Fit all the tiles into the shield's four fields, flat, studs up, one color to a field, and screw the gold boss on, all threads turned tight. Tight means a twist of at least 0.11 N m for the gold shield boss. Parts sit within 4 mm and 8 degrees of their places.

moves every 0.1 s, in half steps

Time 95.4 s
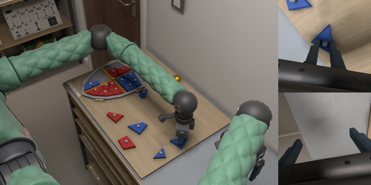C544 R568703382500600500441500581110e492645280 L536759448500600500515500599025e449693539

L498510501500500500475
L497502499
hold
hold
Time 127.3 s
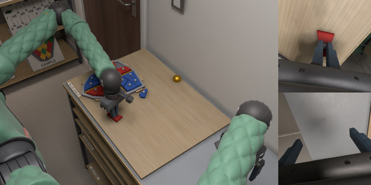C544 R568703382500600500441500581110e492645280 L466761483500600500435500424008e396690587

L496492502
L496472502
L497452504
L498448519500504500500
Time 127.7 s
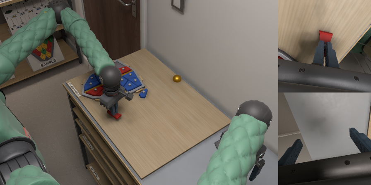C544 R568703382500600500441500581110e492645280 L466756484500600500435500424006e395688587

L498460539500506500500
L499474577500510500500
L498486606500516500500e419502535
L499492624500518500500e410506535
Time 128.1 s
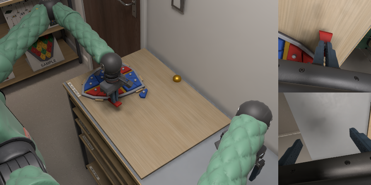C544 R568703382500600500441500581110e492645280 L466750499500600500429500429006e381686593

L498496623500518500500e418514529
L498498620500518500500e424516523
L500498619502518499500e432508517
L499498622502518499500
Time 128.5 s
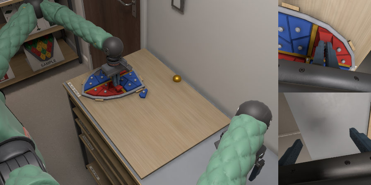C544 R568703382500600500441500581110e492646280 L466750525500600499420500440006e363688598

L499496622502518499500
L499496624500518500500
L498498623500518500500
L498500620502518499500e464508505
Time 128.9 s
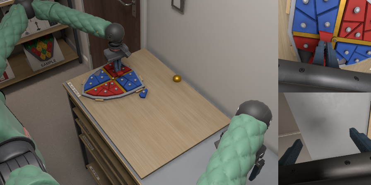C544 R568703382500600500441500581110e492646280 L467750552500600499413499451006e350691601

L499504617502518499500e472504503
L499506590502514499500
L497510555502508499500
L498516526502504499500
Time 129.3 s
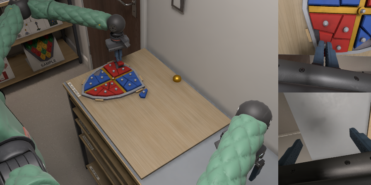C544 R568703382500600500441500581110e492646280 L467752572500600500408500460006e343691601

L498522505500502500500
L499514498
hold
L497498499
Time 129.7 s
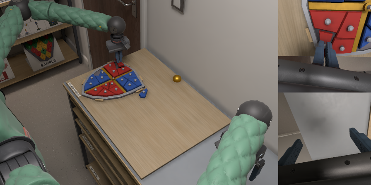C544 R568703382500600500441500581110e492646280 L467755572500600500408500461006e343693601

hold
hold
L498500501
L499504503
L499510503
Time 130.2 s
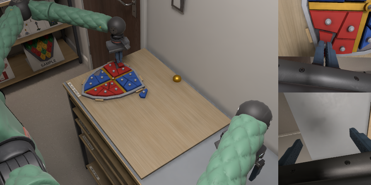C544 R568703382500600500441500581110e492646280 L467756573500600500408500461006e344693601

L496514502
L496516502
L497512499500502500514
L497506499
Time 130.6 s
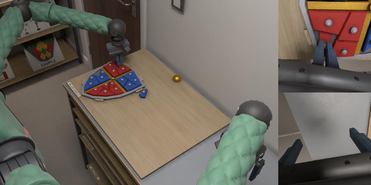C544 R568703382500600500441500581110e492646280 L467759573500600500408500462006e344695601

hold
hold
hold
hold
L498480501
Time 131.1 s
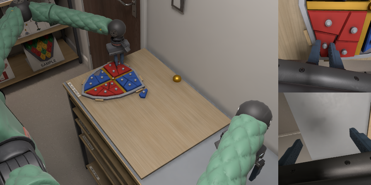C544 R568703382500600500441500581110e492646280 L467759573500600500407500462020e344695601

L499464498
L508464485500506500500
L518478466500516500505
L537488436500530500500e562488493
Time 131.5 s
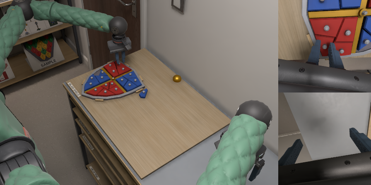C544 R568703382500600500441500581110e492646280 L470753568500600500405500470020e347693601

L553492410500542500500
L561492399500546500500
L560496397500546500500
L558498398499548498500
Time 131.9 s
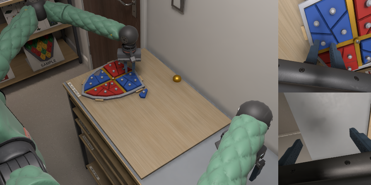C544 R568703382500600500441500581110e492646280 L483753546500600500400499504025e365691598

L558498398499548498500e606502470
L560500397499548498500e608498465
L558506403500544500500
L544514424500534500500
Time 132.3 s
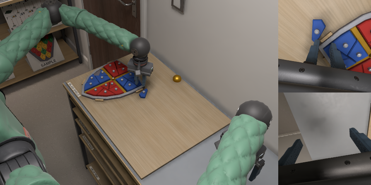C544 R568703382500600500441500581110e492645280 L496754524499600501407499537025e387691591

L526516455499522498500
L509510482
hold
hold
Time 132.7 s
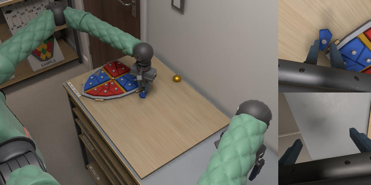C544 R568703382500600500441500581110e492645280 L499756521500600500410500543025e392692589

L497496499500500500500
L499500498
L500510500
L498520501
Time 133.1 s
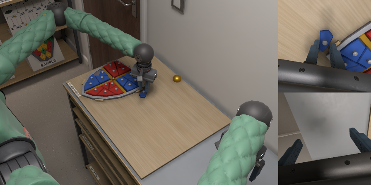C544 R568703382500600500441500581110e492645280 L499758520500600500410500543025e393693589

L496520502
L496516500
hold
L497500499
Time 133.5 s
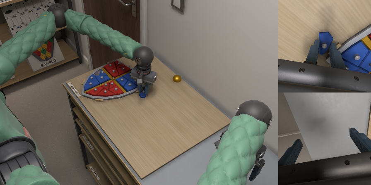C544 R568703382500600500441500581110e492645280 L499761520500600500410500543025e393695589

L498498501500500500475
L498498501
hold
hold
hold
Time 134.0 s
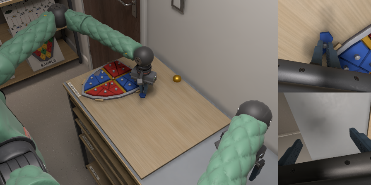C544 R568703382500600500441500581110e492645280 L499761521500600500410500543010e393695589

hold
hold
hold
L497492499
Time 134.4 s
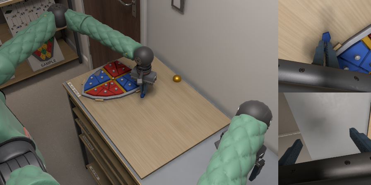C544 R568703382500600500441500581110e492645280 L499761521500600500410500543006e393695589

L497472499
L496450502
L482448509e490476503
L465458520
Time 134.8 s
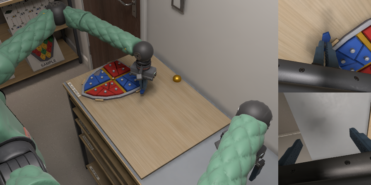C544 R568703382500600500441500581110e492645280 L498753521500600500410500543005e391691589

L437474539500498500500
L413484554
L403492561500498500500
L401496562500496500500e400506529
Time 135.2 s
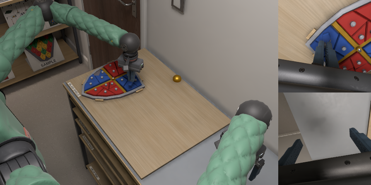C544 R568703382500600500441500581110e492645280 L482750531501600500409500542005e373690596

L400498560e394500525
L402496559498496501500
L402498559
L403500561501498502500
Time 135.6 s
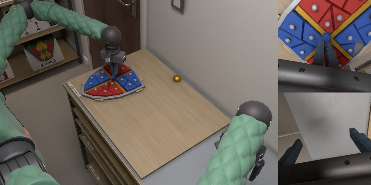C544 R568703382500600500441500581110e492646280 L461750544501600500408501540005e347691601

L403500561501498502500
L406502557500496500500e396510499
L428506544e419506496
L454510528
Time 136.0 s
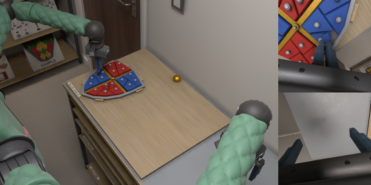C544 R568703382500600500441500581110e492645280 L442751556501600500408501538006e324693601

L478520514
L493522504
L497516499
L497504499
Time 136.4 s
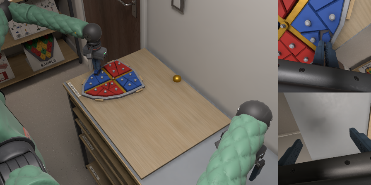C544 R568703382500600500441500581110e492646280 L440755558500600500408500538006e321695601

hold
hold
L497500499
L497504499
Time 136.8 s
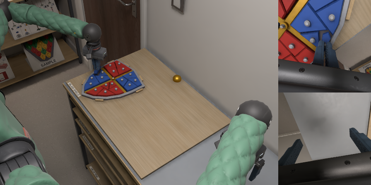C544 R568703382500600500441500581110e492646280 L439755558500600500408500538006e320695601

L497510499
L497514499
L497514499
L498512501500500500514
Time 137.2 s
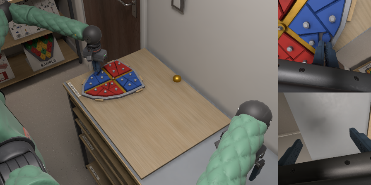C544 R568703382500600500441500581110e492646280 L439758558500600500408500538006e321696601

L498506501
hold
L497498499
hold
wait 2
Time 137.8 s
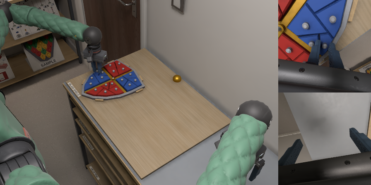C544 R568703382500600500441500581110e492646280 L439759558500600500408500538020e321697601

hold
hold
L498480501
L500464500500498500500
L517466498500492500500
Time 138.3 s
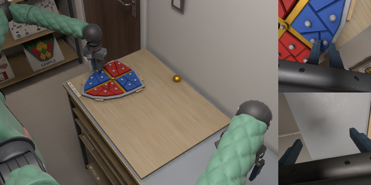C544 R568703382500600500441500581110e492646280 L440755558500600500407500537020e321696601

L538480496500484500540e549484504
L575488493500470500500
L604492492500456500500
L618496489500450500500
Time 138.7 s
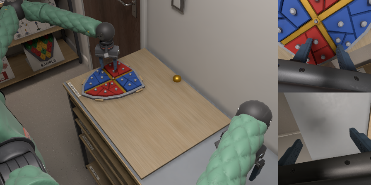C544 R568703382500600500441500581110e492646280 L458753556499600500401500512060e337693601

L622496487500448500500
L619496486501450497500
L620496488501448497500e626494478
L618496489502448499500e623496473
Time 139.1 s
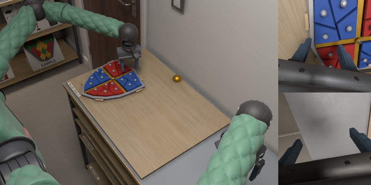C544 R568703382500600500441500581110e492646280 L485753553499600500403499474060e363692598

L620498488502450499500e622496467
L622500489501450497500
L619498491501450497500
L618496489501448497500
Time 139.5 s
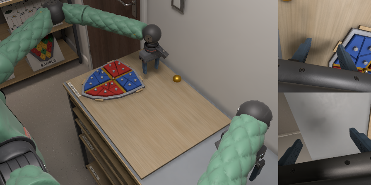C544 R568703382500600500441500581110e492645280 L511753550499600500420499440060e388691591

L618498489501448497500
L621500490501448497500
L614506491501452497500
L590512492501462497500
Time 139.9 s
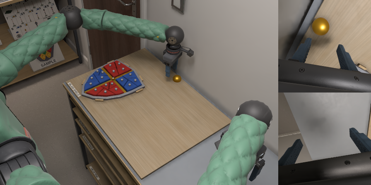C544 R568703382500600500441500581110e492645280 L536754548499600500447499415060e410692578

L556516496502476499500
L523510502502488499500
L500500500500500504500
hold
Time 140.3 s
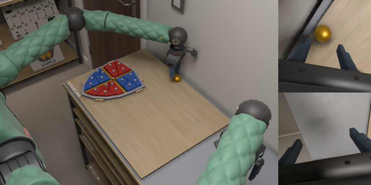C544 R568703382500600500441500581110e492645280 L539755547500600500449500414060e414692576

hold
hold
hold
L478494489499504498500
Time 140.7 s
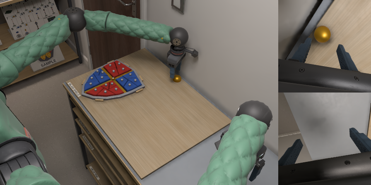C544 R568703382500600500441500581110e492645279 L538755547500600500449500414060e415692576

L465494475499512498500
L468492476500534500500
L477492482500558500500
L486494489500572500500
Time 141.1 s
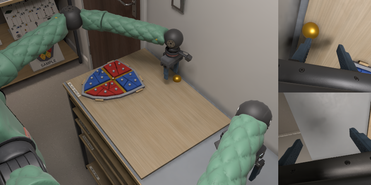C544 R568703382500600500441500581110e492645279 L532754542500600500425500434060e410692578

L493494495500576500500
L496494497500580500500
L500496500500580500500
L502500504498582501500
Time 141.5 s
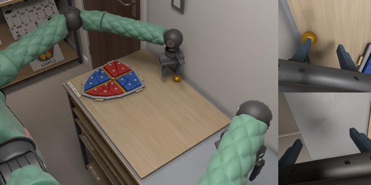C544 R568703382500600500441500581110e492645280 L533753542500600500401500488060e410693579

L508500507500580500500
L514500511499578498500e521506485
L521500514499580498500
L523504519500578500500
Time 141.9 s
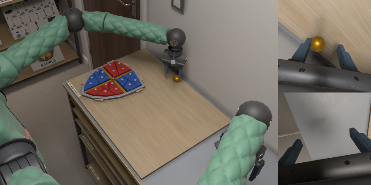C544 R568703382500600500441500581110e492647280 L537754544500600499411501546060e412694577

L524504521502572499500
L520508517502560499500
L515506512500544500500
L508502507500522500500
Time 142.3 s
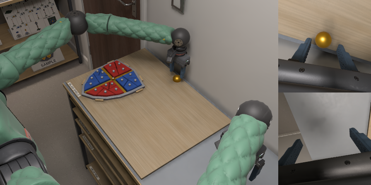C544 R568703382500600500441500581110e492646280 L541756548500600499435500576060e416696574

hold
hold
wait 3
L496496502
L495496503
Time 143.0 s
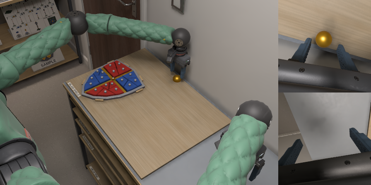C544 R568703382500600500441500581110e492646280 L541756548500600500436500577060e416696574

hold
hold
hold
L501502497
L504508495
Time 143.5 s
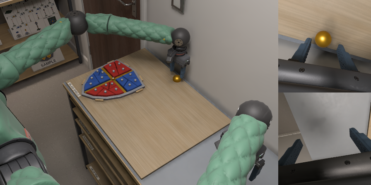C544 R568703382500600500441500581110e492646280 L541756548500600500436500577060e416696574

L503518496
L499526498
L497530499
L496524502
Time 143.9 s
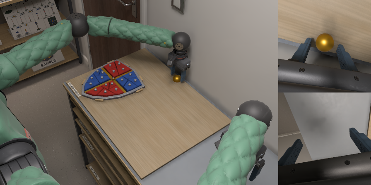C544 R568703382500600500441500581110e492646280 L542762547500600500436500577060e417699574

L496514502
L497504499500502500460
L497500499500502500460
L497498499502500499460
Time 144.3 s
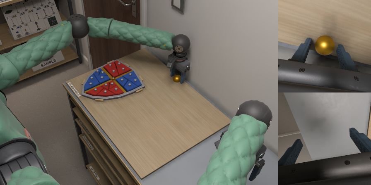C544 R568703382500600500441500581110e492646280 L542765548500600500437500577060e417701574

hold
hold
hold
hold
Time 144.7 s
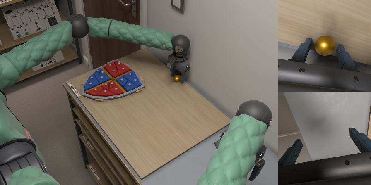C544 R568703382500600500441500581110e492646280 L542765548500600500436500577060e417700574

hold
L498496501500500500460
L498496501500500500490
L497494499500500500490
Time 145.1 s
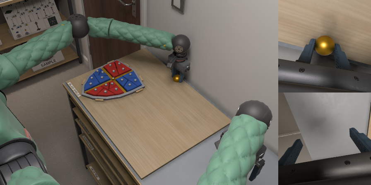C544 R568703382500600500441500581110e492646280 L542765548500600500436500577043e417700574

L497488499499500498490
L497478499
L496460502
L496444500500498500500
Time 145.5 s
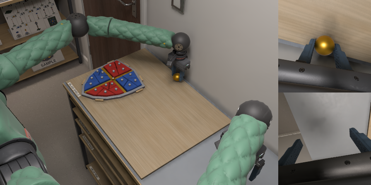C544 R568703382500600500441500581110e492646280 L542760548501600500436500577043e417699574

L486448498500488500500
L475464495500474500500
L466476499498450501500
L459486503498430501500
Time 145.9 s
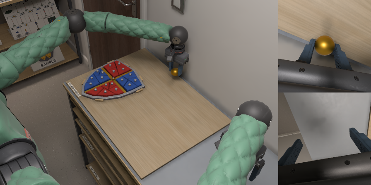C544 R568703382500600500441500581110e492646280 L538752547500600500422500562043e413694576

L455492500500424500500
L453494500500422500500e474494515
L450496499498420501500
L448496500498420501500
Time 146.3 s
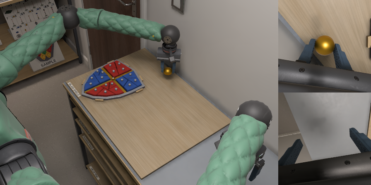C544 R568703382500600500441500581110e492647280 L528752547500600500400500508043e405692582

L450496499500422500500
L450498499500420500500
L450498499500420500500
L450498499498420501500
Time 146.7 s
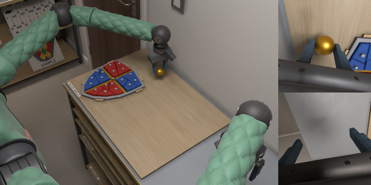C544 R568703382500600500441500581110e492647280 L518752547500600500413501451043e397692586

L448496500498420501500
L450496499500422500500e475496513
L450496499500420500500e471490513
L449498497500420500500
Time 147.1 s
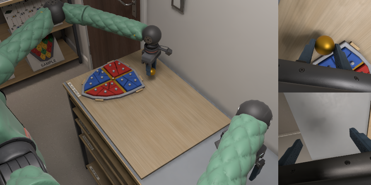C544 R568703382500600500441500581110e492646280 L507751547501600500456500410043e388689590

L450500499498422501500
L450496499500420500500
L450496499500420500500
L450498499500420500500e473498509
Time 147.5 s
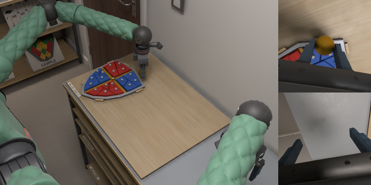C544 R568703382500600500441500581110e492646280 L497752546501600500514500401043e379689594

L450498499498422501500e471492508
L450496499498422501500
L450496499500420500500
L450496499500422500500
